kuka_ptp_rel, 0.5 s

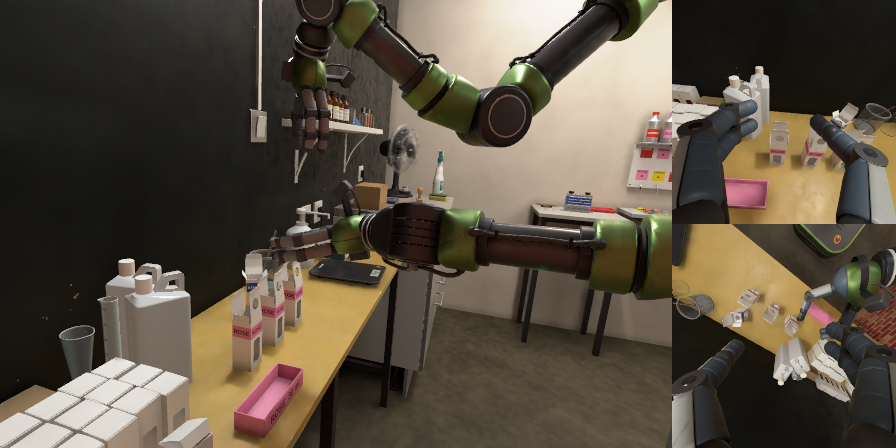R joints -29 40 85 -42 -110 -121, 626 5 410, 0 0 -100, -64 77 0, 90, tips 0 -54 145, 12 53 147, -12 53 147. L joints -11 -9 96 73 -31 23, 614 88 245, 97 0 -26, 0 -100 0, 58, tips 0 38 145, 12 -37 146, -12 -37 146. Torso joints 753. Base. Camera 347 675 422, 30 -93 -21, -95 -31 5

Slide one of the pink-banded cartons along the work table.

R: PTP_REL {A1 0.06, A2 0.03, A3 0.12, A4 -0.02, A5 -0.07, A6 -0.14}
R: GRIP(90.1)
L: PTP_REL {A1 0.00, A2 0.01, A3 0.12, A4 -0.16, A5 -0.04, A6 0.20}
L: GRIP(57.9)
SET_torso({t1 -44.6})
